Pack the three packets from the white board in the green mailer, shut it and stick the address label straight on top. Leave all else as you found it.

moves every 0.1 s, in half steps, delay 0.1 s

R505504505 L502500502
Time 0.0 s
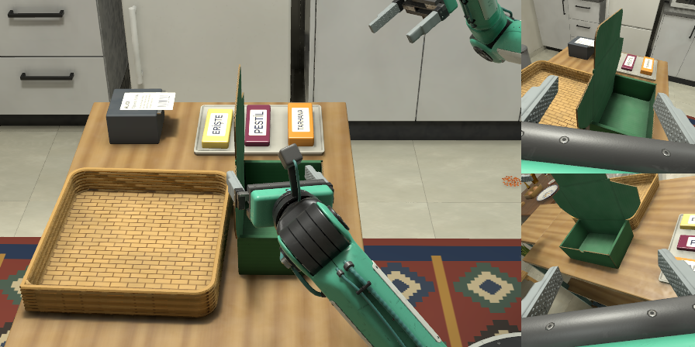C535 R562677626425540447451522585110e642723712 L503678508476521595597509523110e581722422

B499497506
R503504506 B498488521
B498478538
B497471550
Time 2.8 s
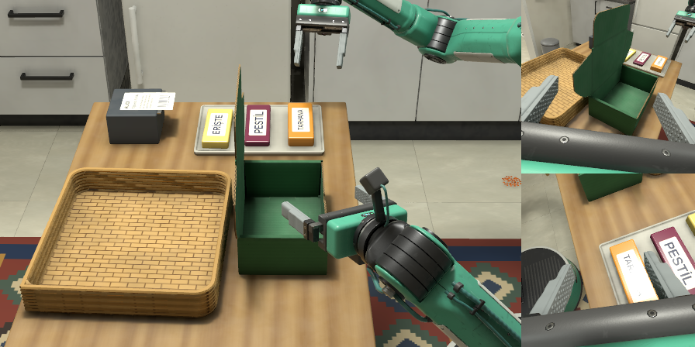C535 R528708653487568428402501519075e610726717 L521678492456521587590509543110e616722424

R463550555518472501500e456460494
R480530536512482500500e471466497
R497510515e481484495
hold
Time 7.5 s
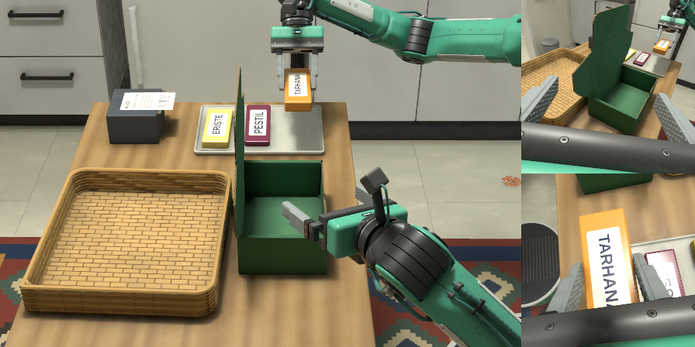C535 R518715639499575434400501503056e594722709 L522678492456521587590509543110e616721424

R489502402
R489500402e438510436
R489500402e436510428
R489500402
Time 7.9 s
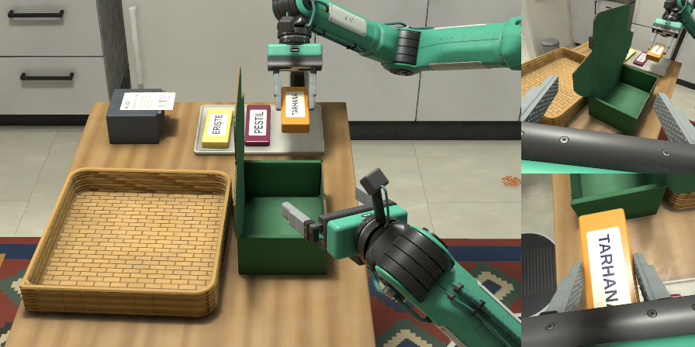C535 R516715617498576435400500502056e585724699 L521678492456521587590509543110e616722424

R490498402
R490500402
R489500402
R488500401
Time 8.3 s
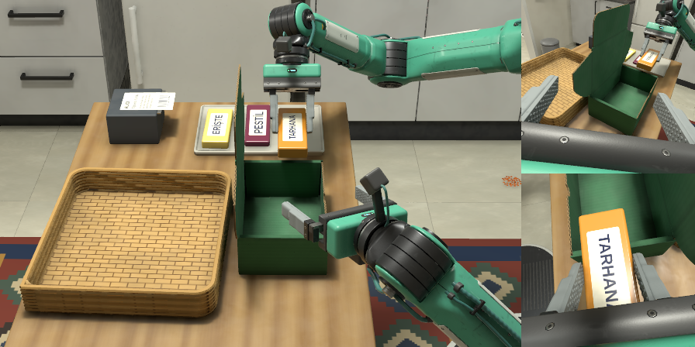C535 R513715594499576435400500503056e575725686 L522678492456521587590509543110e616721424

R489500402
R489500402
R489502402
R490510408e463496407
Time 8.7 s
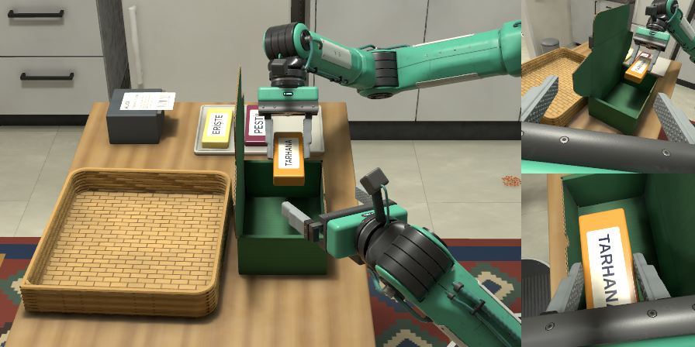C535 R511715572499576435400500502056e566724671 L521678492456521587590509543110e616721424

R492530424
R496554442
R499568470
R501574492
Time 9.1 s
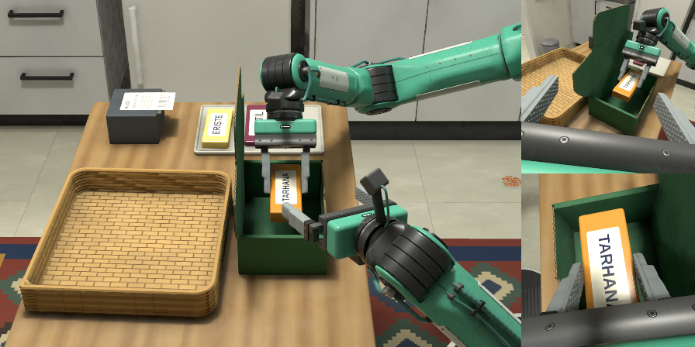C535 R509724556499576435400500502056e563726658 L521678492456521587590509543110e616721424

R502576502
R500572502498500500500
R502554502
R503532504
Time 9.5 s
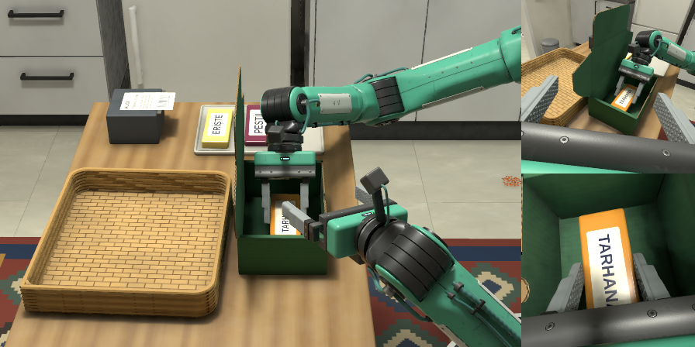C535 R509740555499575434400501502056e567734659 L522678492456521587590509543110e616721424

R503512504
R502504502500500500516
R502500502
hold
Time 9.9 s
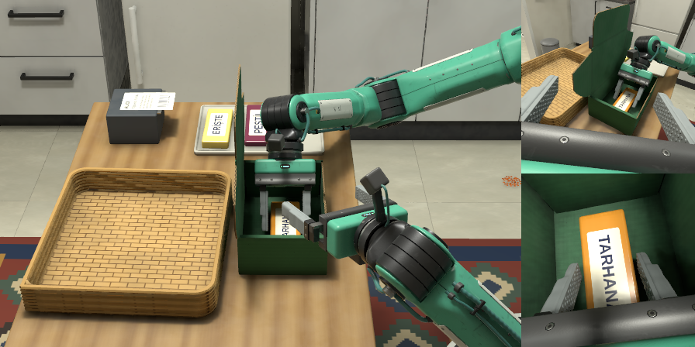C535 R509742555499575434400500502072e568736659 L522678492456521587590509543110e616721424

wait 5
R502500502
hold
hold
R503458508
R503416516e474460482
R502402522498500502500
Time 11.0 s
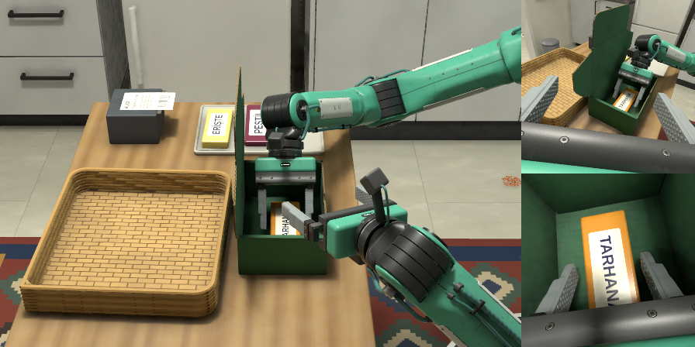C535 R509739556499575434400501502072e567734659 L521678492456521587590509543110e616722424

R503410530498500500500
R506426554
R510446577
R511472596498500500500
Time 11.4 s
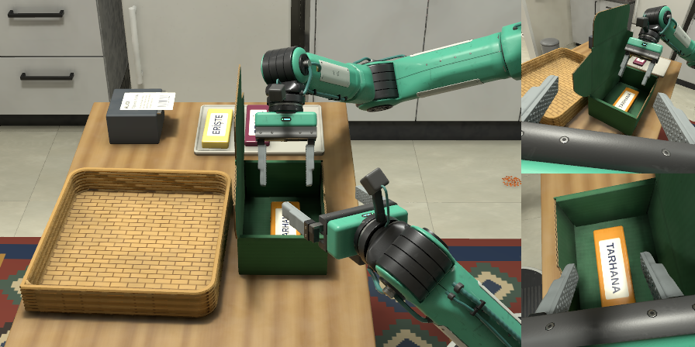C535 R510719563498575434400500503072e564725663 L522678492456520587590509543110e616721424

R513488605
R514498609498500498500e525506548
R511500608
R505500607
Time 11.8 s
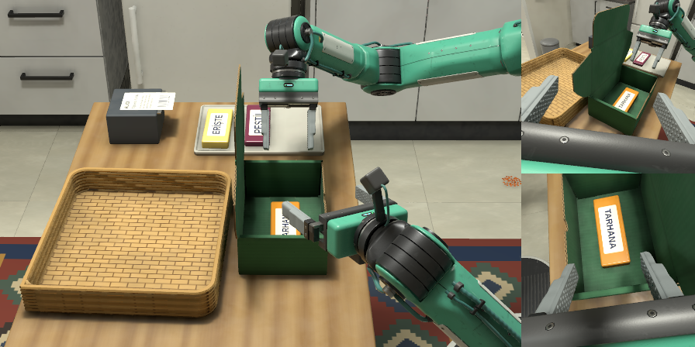C535 R511714585498574433400500503072e570725678 L522678492456520587590509543110e616721424

R497500606498500500500
R487502606
R474504602498500498503
R461506600496502499500
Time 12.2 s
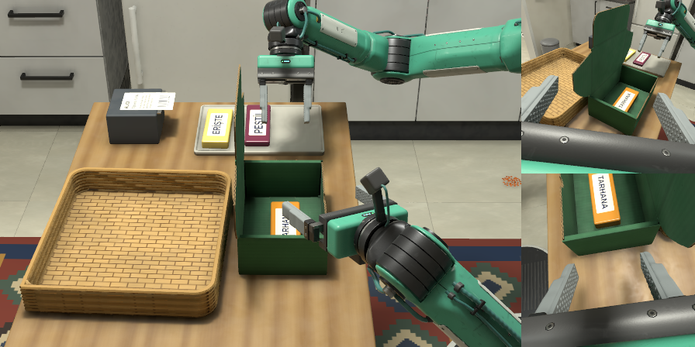C535 R510714608498573432400500503072e578725691 L522678492456521587590509543110e616722424

R452508596
R448506593498500500500
R445506591498500500500
R445506591498502500500
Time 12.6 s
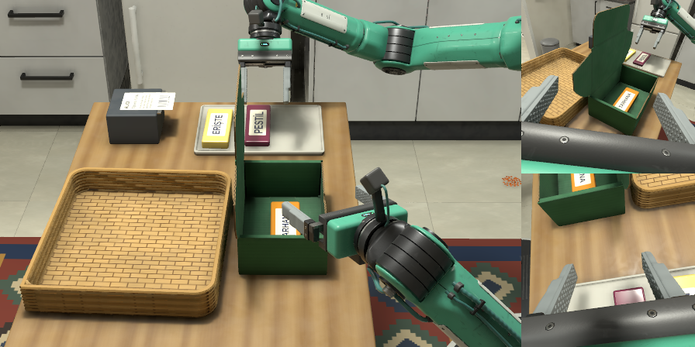C535 R499715629498571430400500504075e579721695 L522678492456521587590509543110e616722424

R445506591498502500500
R445506591498502500500
R445506589498502502500
R445506587498502502500
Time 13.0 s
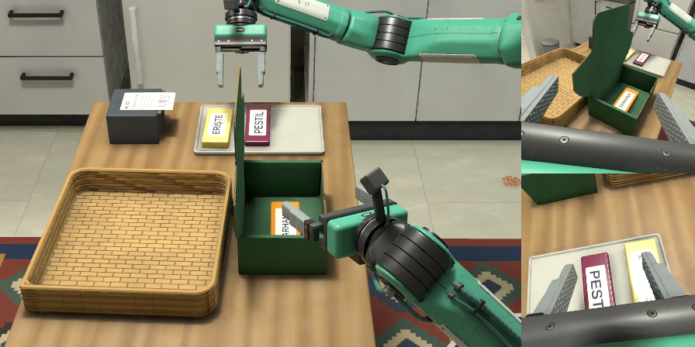C535 R487716649497569428400501504075e575713694 L522678492456521587590509543110e616722424

R448504585498500500500
R467502555
R487502521
hold
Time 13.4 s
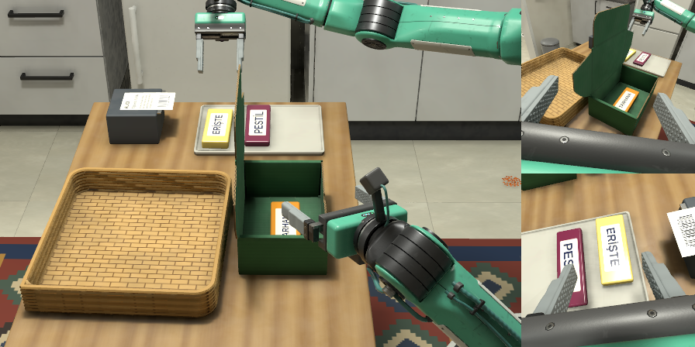C535 R476717665497567426400500504075e567699687 L521678492456521587590509543110e616722424

hold
hold
hold
hold
R500502500
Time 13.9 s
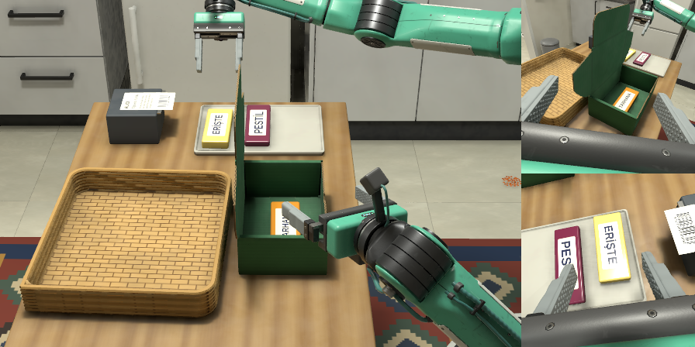C535 R476717665497568427400500505075e567699687 L521678492456521587590509543110e616722424

hold
hold
hold
R498532468500502500497
R496564434
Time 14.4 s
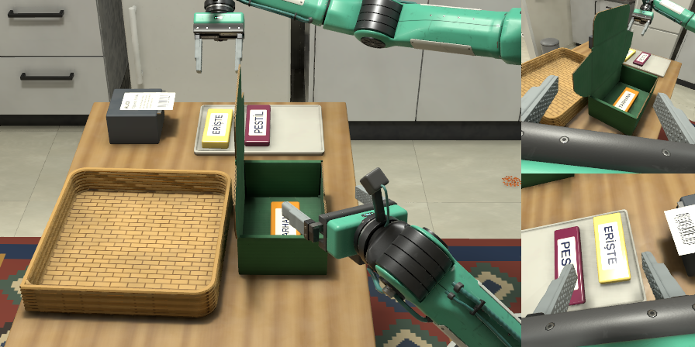C535 R476717665497568427400500505075e567699687 L521678492456521587590509543110e616722424

R496576423
R495572430e499558470
R499570449
R501564471
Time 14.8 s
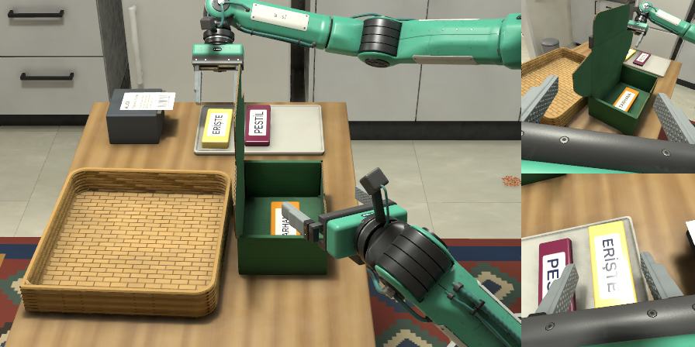C535 R475731650496568427400500506072e568712684 L521678492456521587590509543110e616722424

R500544490
R500526498
hold
R502504502
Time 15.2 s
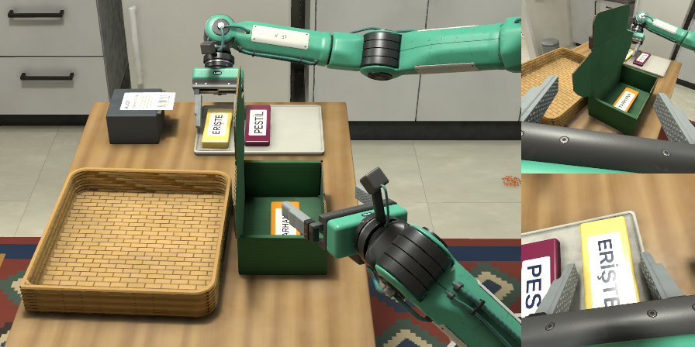C535 R474741645496568427400500506072e569718682 L521678492456521587590509543110e616722424

R503502504500500500497
hold
hold
R500500502498500500497
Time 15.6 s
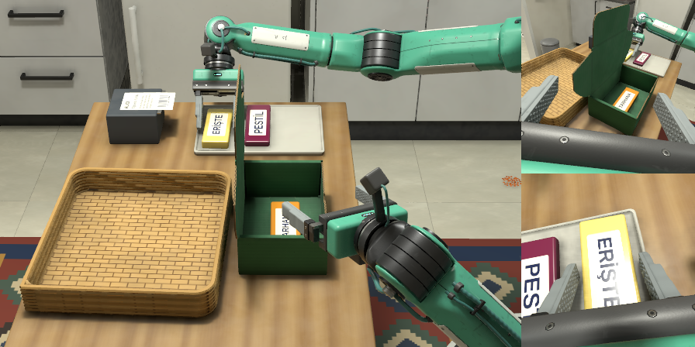C535 R475742646496568427400500506069e569718682 L522678492456521587590509543110e616722424

hold
R502500502500500500497
hold
R502502502500500500497
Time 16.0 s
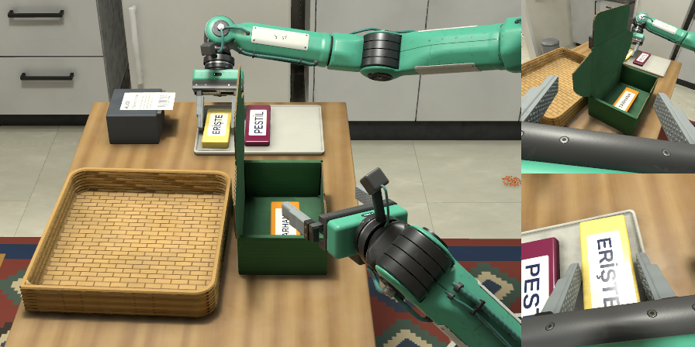C535 R475742645496568427400500506063e569718682 L521678492456521587590509543110e616722424

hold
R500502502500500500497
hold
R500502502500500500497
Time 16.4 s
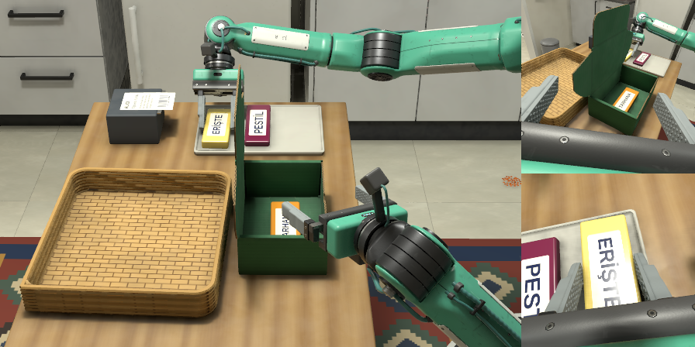C535 R475742646496568427400500506058e569718682 L522678492456521587590509543110e616722424

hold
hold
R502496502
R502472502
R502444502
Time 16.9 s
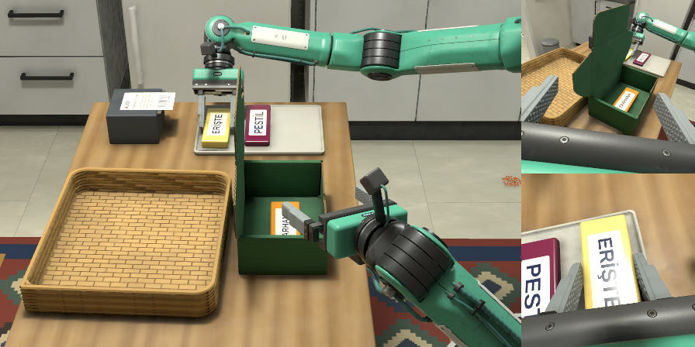C535 R475741645496568427400501506057e569718682 L521678492456521587590509543110e616722424

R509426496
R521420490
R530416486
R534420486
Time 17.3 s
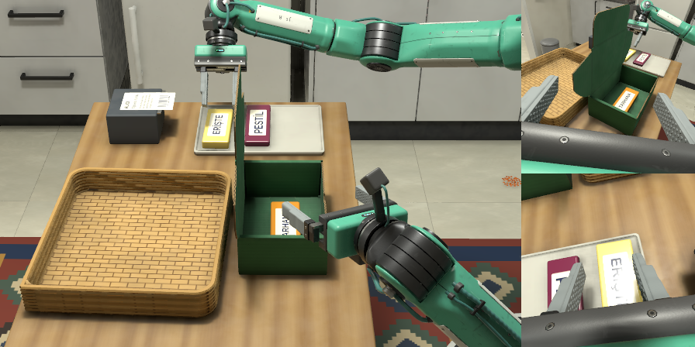C535 R477724644496568427400500506055e569714685 L522678492456520587590509543110e616722424

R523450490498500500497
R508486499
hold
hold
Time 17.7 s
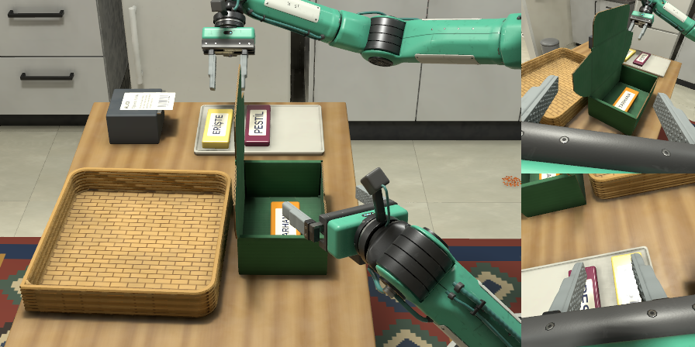C535 R481715642496568427400500506052e571712689 L522678492456521587590509543110e616722424

hold
R494504546500500500512
R484508590500500500523
R481510607
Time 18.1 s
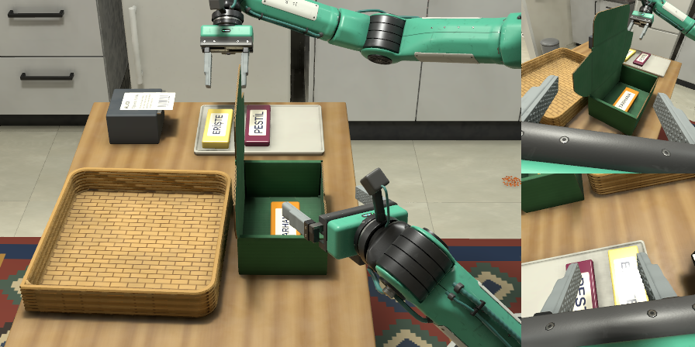C535 R480716649496568427400500506074e571711689 L522678492456520587590509543110e616722424

R481510597
R488506559502498502500 L502500502
R497502519
R501502504
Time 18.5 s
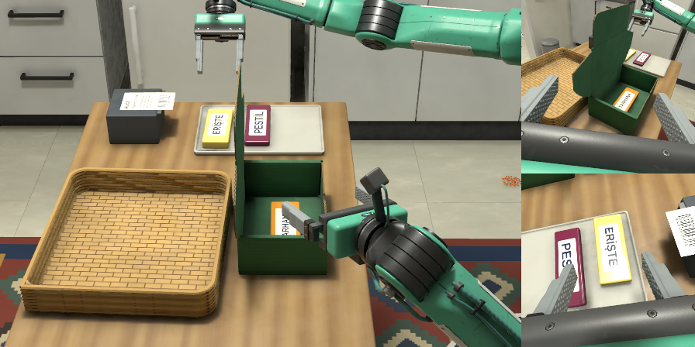C535 R476717664496568427400500505075e568701688 L522678492456521587590509543110e616722424

hold
hold
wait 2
R501502504
hold
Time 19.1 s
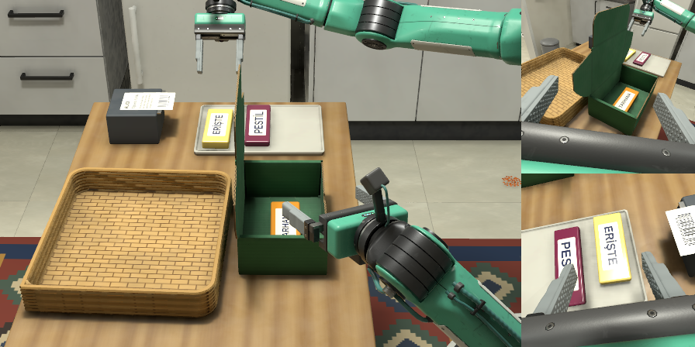C535 R476717665496568427400500505075e567701688 L522678492456521587590509543110e616722424

hold
hold
R498532468500500500497
R496562434
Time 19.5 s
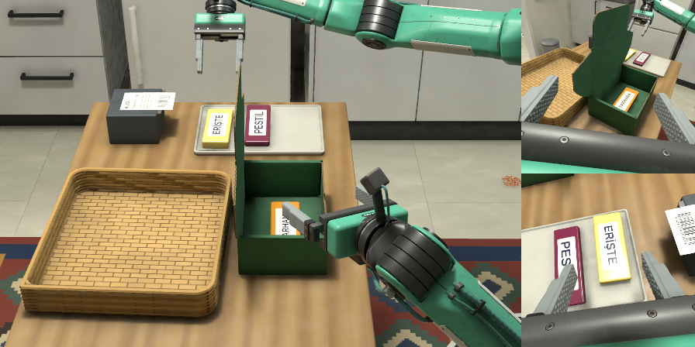C535 R476718664496568427400499505074e567700687 L522678492456521587590509543110e616722424

R494576424
R495572430498502500500
R499568449
R499560474
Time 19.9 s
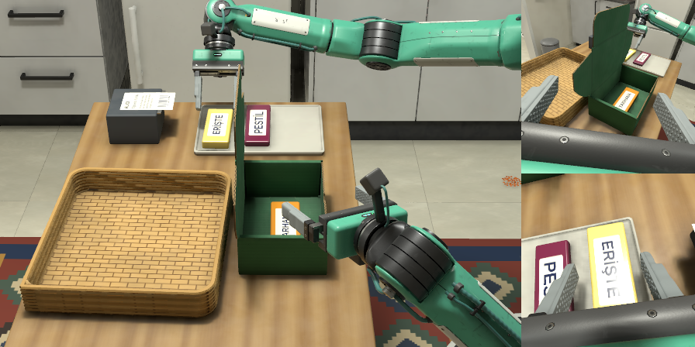C535 R475734648496568427400500506072e569713685 L522678492456521587590509543110e616722424

R501542492
R502526498
R502514502
hold
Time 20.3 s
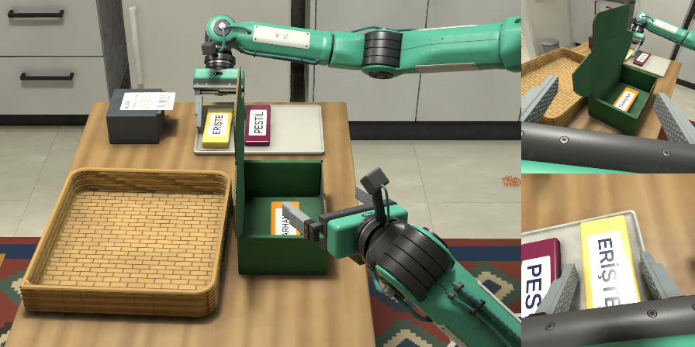C535 R475742645495568427400500506072e570718684 L522678492456521587590509543110e616722424

hold
R500500502500500500497
hold
R502502502500500500497
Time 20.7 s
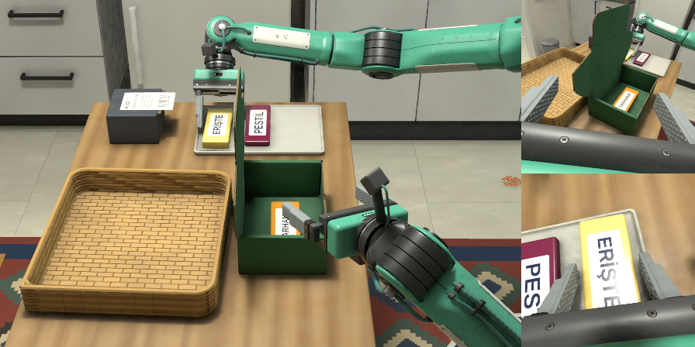C535 R475742646495568427400500506069e570718684 L522678492456521587590509543110e616722424

R502502502
R500502502500500500497
R500500502
R502500502500500500497
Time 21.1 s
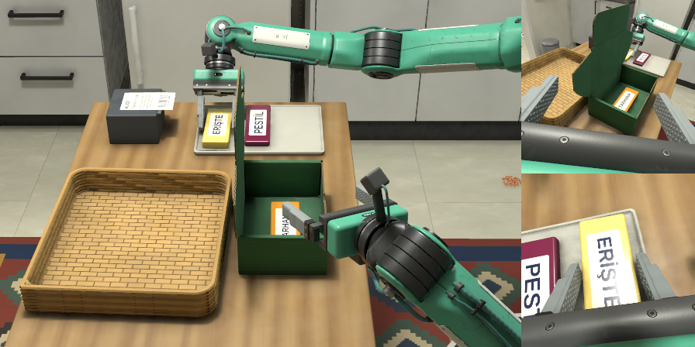C535 R475742646495568427400500506063e570718684 L522678492456521587590509543110e616722424

hold
R500502502498500500497
hold
R502502502500500500497
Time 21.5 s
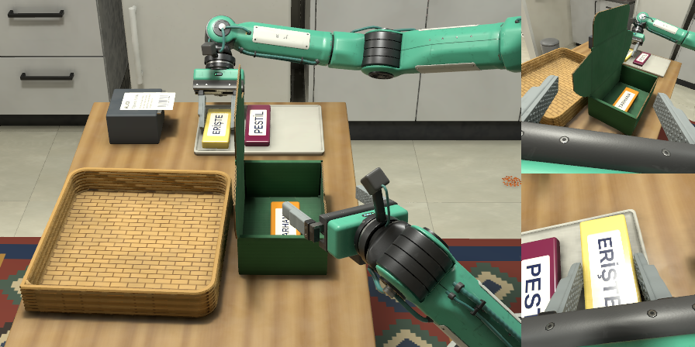C535 R475742646495568427400500506058e570718684 L522678492456520587590509543110e616722424

hold
R502498502
R500474502
R502444500
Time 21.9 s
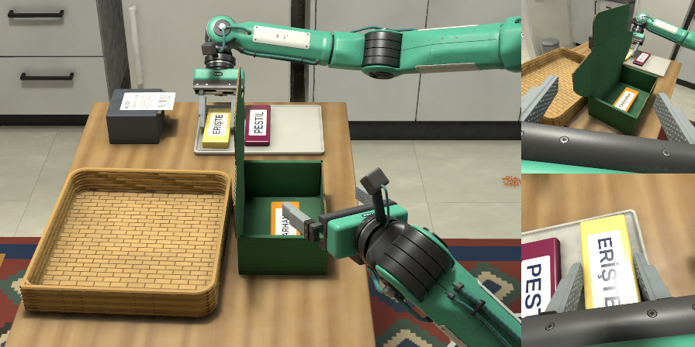C535 R475741646496568427400500506057e570718684 L522678492456521587590509543110e616722424

R511426496
R521418492e494482503
R528416489
R534420484
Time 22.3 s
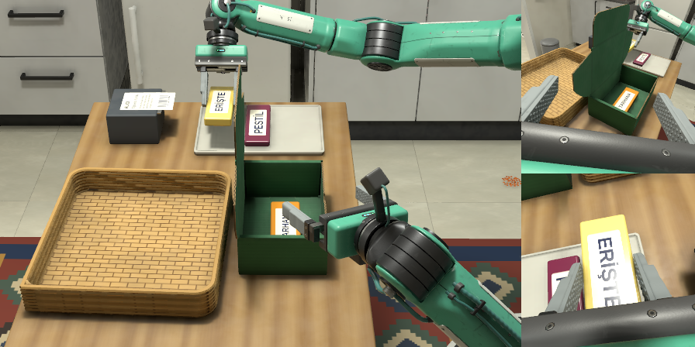C535 R478724644495568427400500506057e570714686 L522678492456520587590509543110e616722424

R523450490
R510484498
R502500502
hold
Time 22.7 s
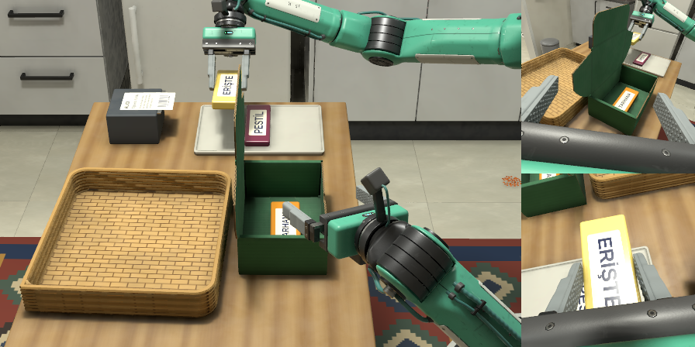C535 R482715642496568427400500506057e571712689 L522678492456521587590509543110e616722424

R508500499
R537500477500498500500
R569502457
R586504448500498500500
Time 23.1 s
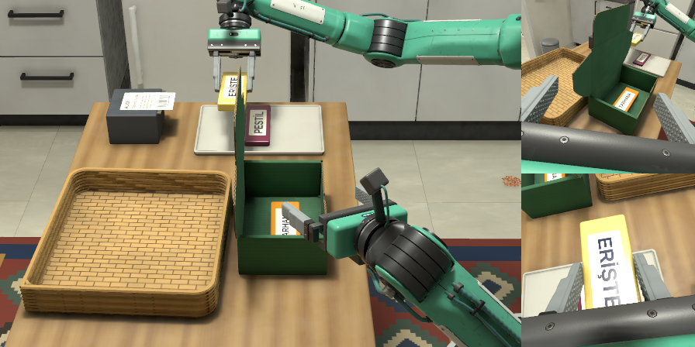C535 R487715638496568427400500505057e573714691 L521678492456521587590509543110e616722424

R586502446498496500500
R580500439498496500500
R573502432
R557502421498498500500e492524477
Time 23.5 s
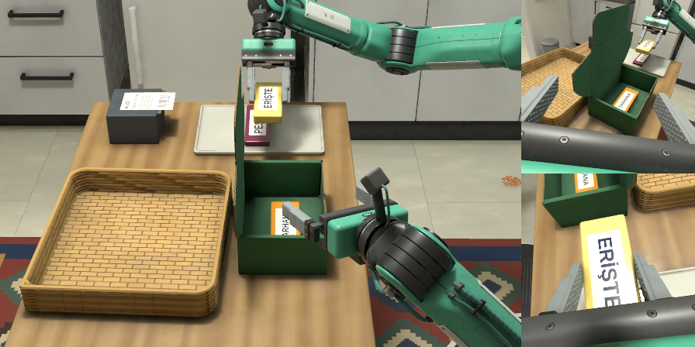C535 R505715625497568427400500504057e582723697 L522678492456521587590509543110e616722424

R539502414e474520460
R522502407
R509500403
R499500403
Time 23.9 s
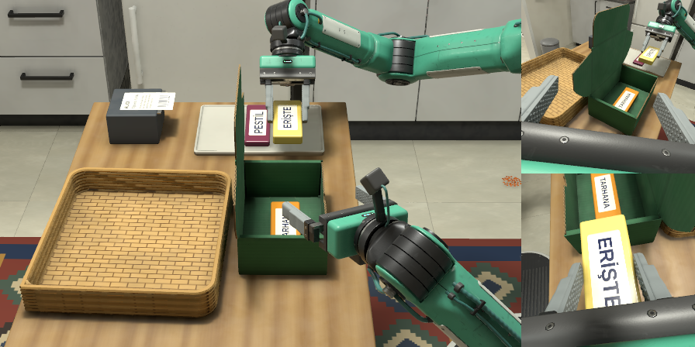C535 R512715605497568427400500503057e581728693 L522678492456521587590509543110e616722424

R495500403
R495500403
R493498404
R493500406
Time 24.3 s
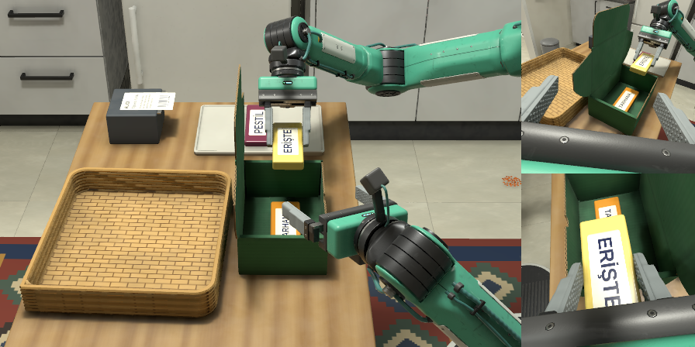C535 R511715583498568427400500503057e573728681 L522678492456521587590509543110e616722424

R495502405e455494410
R496512411
R496526419
R498546443
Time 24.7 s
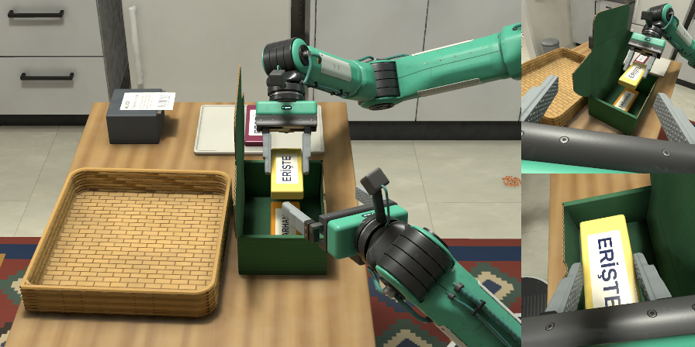C535 R510717562498568427400500503057e566728666 L522678492456520587590509543110e616721424

R500566465
R500574488
R502570500
R503554504
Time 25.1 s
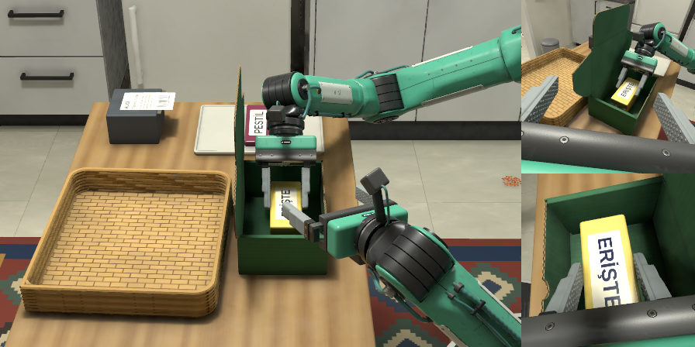C535 R509731555498568427400500503057e567733661 L522678492456521587590509543110e616721424

R502532502
R502514502
R502504502500500500515
hold
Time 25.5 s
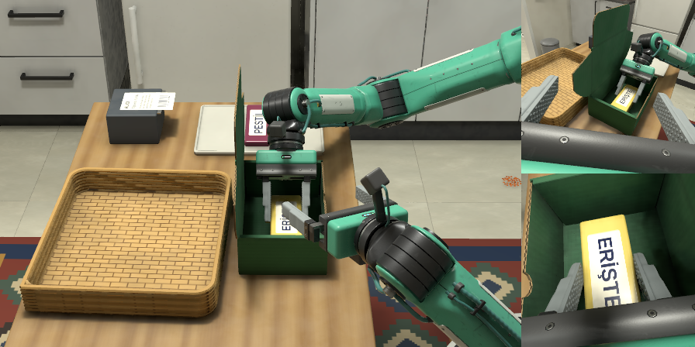C535 R509737555498568427400500503059e569737661 L522678492456520587590509543110e616721424

hold
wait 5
R503498504
hold
hold
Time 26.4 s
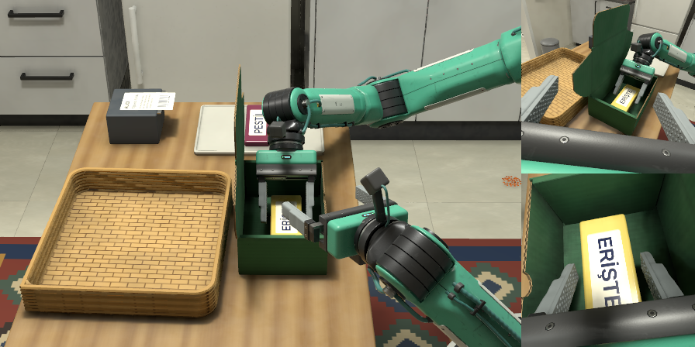C535 R509737555498568427400500503072e569737661 L522678492456521587590509543110e616722424

hold
R501462508
R501424518
R503412530e474458490
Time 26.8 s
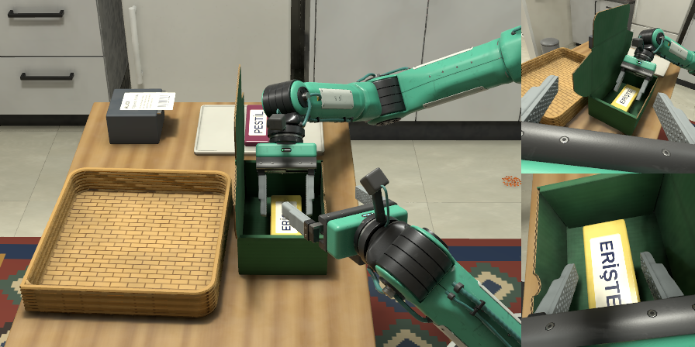C535 R509731556498568427400500503072e568735662 L522678492456521587590509543110e616722424

R506420544
R508442566498498500500
R510464588
R512486599
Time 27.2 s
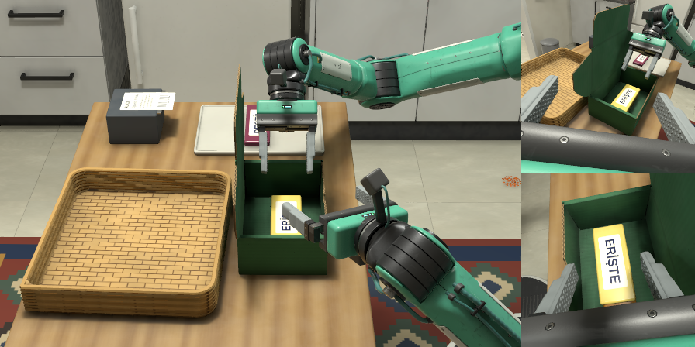C535 R510716568498568426400500502072e566728667 L522678492456520587590509543110e616722424

R514494601
R514500601
R510500602e526500540
R507502604
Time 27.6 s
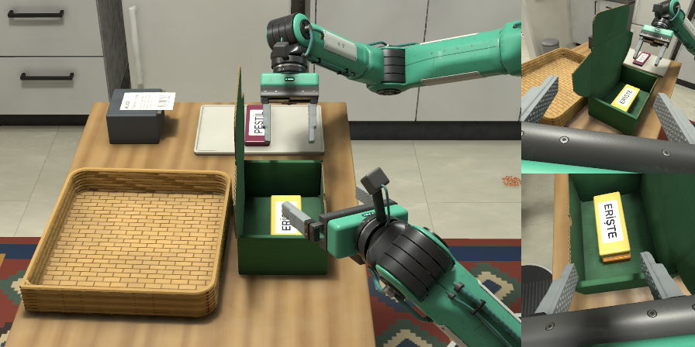C535 R512714590498567426400499502072e573728682 L522678492456520587590509543110e616722424

R504502601498500498500
R498504604
R492506603498500500503
R488506600
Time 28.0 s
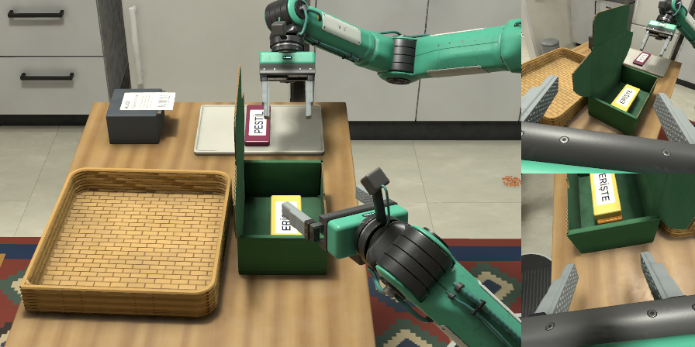C535 R512714613498567425400500503072e582727694 L522678492456520587590509543110e616722424

R482506601
R479508599500500498500
R479508599498500498500
R480508601
